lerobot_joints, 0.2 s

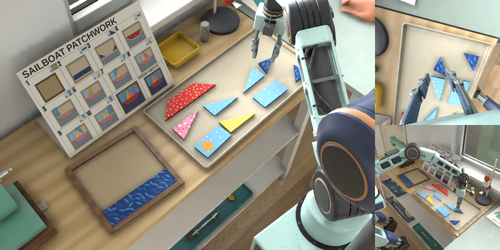R joints 24 60 -13 63 14 58 17, 581 -326 71, 0 1 -100, -82 -57 -1, 49. Torso joints 346. Base. Camera -101 482 1177, 45 -33 -83, -59 -80 -1
{"j1.pos": 24.1, "j2.pos": 60.5, "j3.pos": -13.3, "j4.pos": 63.1, "j5.pos": 14.4, "j6.pos": 58.0, "j7.pos": 16.6, "grip.pos": 35, "t1.pos": 345.7, "forward.pos": 0.0, "left.pos": 0.0, "turn_left.pos": 0.0}

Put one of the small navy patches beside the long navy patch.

{"j1.pos": 24.6, "j2.pos": 61.6, "j3.pos": -13.0, "j4.pos": 62.2, "j5.pos": 14.3, "j6.pos": 57.8, "j7.pos": 15.4, "grip.pos": 35, "t1.pos": 345.6, "forward.pos": -0.1, "left.pos": 0.0, "turn_left.pos": 0.0}
